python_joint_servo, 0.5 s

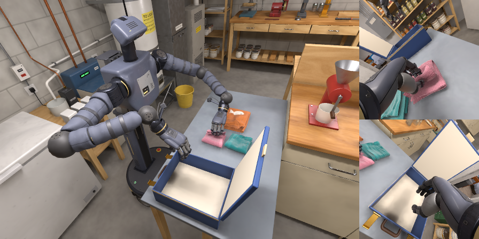R joints 97 79 -90 128 70 -67 46, 469 -294 233, 0 0 -100, 99 13 0, 36, tips 15 21 124, 21 72 125, 4 72 125, -13 72 122, -28 75 109. L joints 56 38 -72 84 111 -53 -67, 518 61 43, 0 -27 -96, 2 96 -27, 8, tips 15 -37 123, 21 -60 125, 4 -60 125, -13 -60 122, -28 -62 109. Torso joints 692. Base. Camera 754 -740 854, -39 66 -64, 89 45 -9
right.servo_j([1.690, 1.378, -1.569, 2.241, 1.214, -1.177, 0.809])
right.gripper.move(0.036)
right.move_thumb(0.015, 0.021, 0.124)
right.move_index(0.021, 0.072, 0.125)
right.move_middle(0.004, 0.072, 0.125)
right.move_ring(-0.013, 0.072, 0.122)
right.move_little(-0.028, 0.075, 0.109)
left.servo_j([0.982, 0.657, -1.255, 1.467, 1.942, -0.929, -1.161])
left.gripper.move(0.008)
left.move_thumb(0.015, -0.037, 0.123)
left.move_index(0.021, -0.060, 0.125)
left.move_middle(0.004, -0.060, 0.125)
left.move_ring(-0.013, -0.060, 0.122)
left.move_little(-0.028, -0.062, 0.109)
torso.move(0.692)
base.move(0.000, 0.000, 0.000)

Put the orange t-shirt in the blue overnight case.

right.servo_j([1.691, 1.378, -1.568, 2.240, 1.215, -1.178, 0.808])
left.servo_j([1.117, 0.637, -1.384, 1.514, 1.780, -0.960, -0.941])
left.gripper.move(0.027)
left.move_thumb(0.015, -0.026, 0.125)
left.move_index(0.021, -0.068, 0.125)
left.move_middle(0.004, -0.068, 0.125)
left.move_ring(-0.013, -0.069, 0.122)
left.move_little(-0.028, -0.070, 0.109)
